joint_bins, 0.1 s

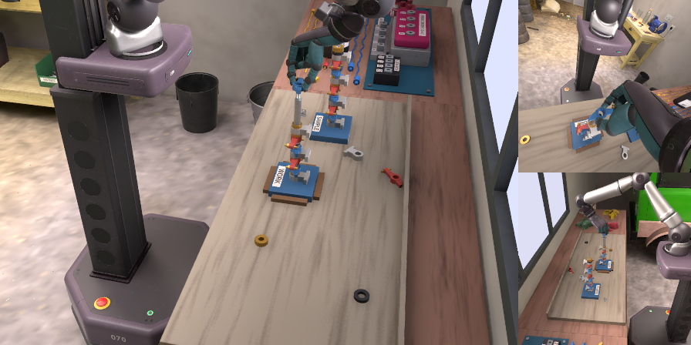R joints 30 49 32 68 -15 109 -138, 481 -123 297, -17 -24 -96, -82 58 0, 10, tips 15 29 124, 15 63 125, 7 45 62, -10 43 56, -22 42 51. Torso joints 705. Base. Camera 662 -1207 864, -19 78 -59, 97 24 0

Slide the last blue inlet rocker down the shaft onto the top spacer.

128 129 128 129 128 126 128 0 128 128 128 128 128 128 128 128 128 128 128 128 128 128 128 128 128 128 128
